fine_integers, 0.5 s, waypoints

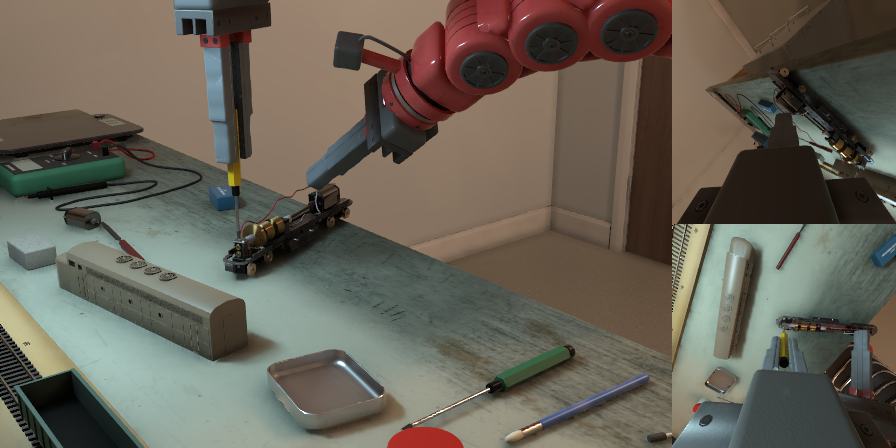R 655 -189 970, 0 0 -100, -91 -42 0, 10. L 527 -247 909, 23 -75 -62, 45 65 -61, 0. Camera 991 447 1140, -54 -78 -32, -82 58 -3
65471,-18881,96997,-26478,16833,-12,987,52724,-24695,90892,4609,24735,-10732,0

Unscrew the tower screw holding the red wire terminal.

65463,-18863,96802,-30977,5453,59,54,52638,-24678,90546,4580,24840,-10705,38
